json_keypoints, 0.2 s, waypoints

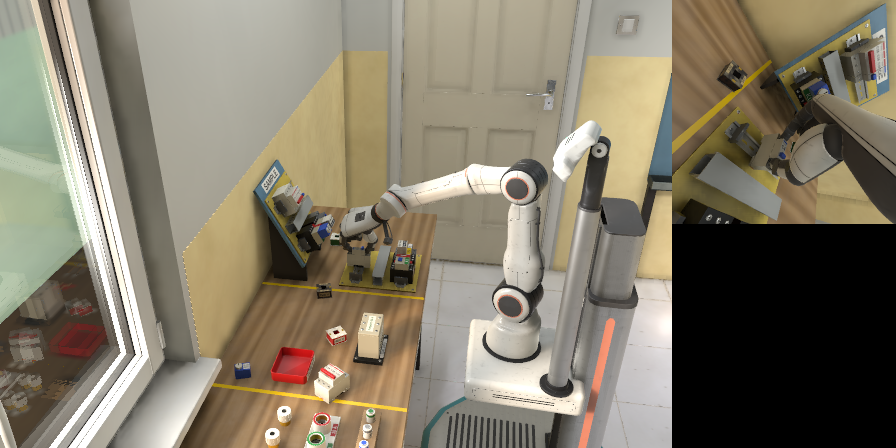R 576 -234 92, 3 -44 -90, 100 4 1, 22, tips 22 37 176, 22 97 178, 9 64 89, -14 61 79, -31 60 72. Camera 184 1550 1215, 22 -84 -49, -97 -24 -3
{"arm": {"points": [572.7, -181.5, 199.9, 554.8, -234.6, 91.7, 597.1, -232.9, 92.1], "thumb": [21.6, 37.1, 176.3], "index": [21.8, 97.1, 177.9], "middle": [9.3, 64.4, 88.8], "ring": [-14.4, 61.0, 79.1], "little": [-31.2, 59.6, 71.7]}}

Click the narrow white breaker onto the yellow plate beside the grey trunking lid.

{"arm": {"points": [572.3, -182.5, 191.3, 561.9, -235.4, 83.1, 589.2, -234.2, 83.4], "thumb": [23.7, 60.4, 170.4], "index": [24.7, 74.3, 171.9], "middle": [9.3, 64.4, 88.7], "ring": [-14.9, 60.8, 79.3], "little": [-30.6, 59.5, 71.8]}}
